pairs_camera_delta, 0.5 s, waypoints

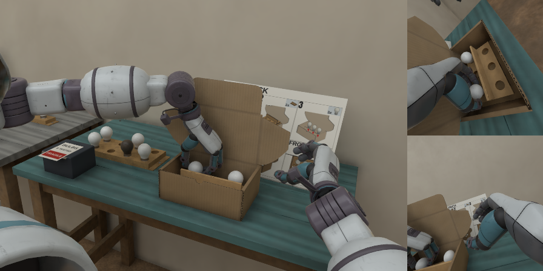R 215 69 874, -41 6 91, 70 -62 35, 60, tips 21 18 153, 30 98 155, 6 98 154. L -22 94 1073, -28 74 61, -93 -37 3, 40, tips 20 -27 153, 34 -87 155, 9 -86 155. Base. Camera 561, 3 -92 -38

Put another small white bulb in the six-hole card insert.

R: grip=-1 thumb thumb_x=+0 thumb_y=+0 thumb_z=+0 index index_x=+0 index_y=+0 index_z=+0 middle middle_x=+0 middle_y=+0 middle_z=+0 | L: position x=+1 y=-10 z=-5 grip=+2 thumb thumb_x=+1 thumb_y=+0 thumb_z=+0 index index_x=+0 index_y=-1 index_z=+0 middle middle_x=+0 middle_y=-3 middle_z=+0
